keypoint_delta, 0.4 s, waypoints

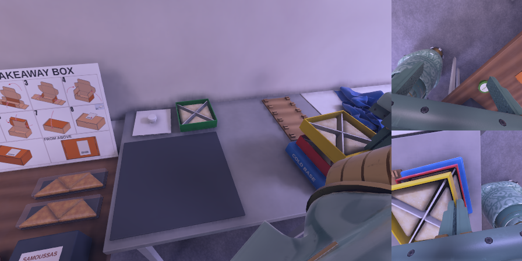R 410 315 252, -1 100 2, 27 2 -96, 2. L -436 300 -228, 1 100 0, -64 1 77, 110. Base. Head -40 46. Camera 455, 0 71 70, 100 0 0

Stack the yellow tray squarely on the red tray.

R503508504505501486503499494 L500500500 B500500500 E501500
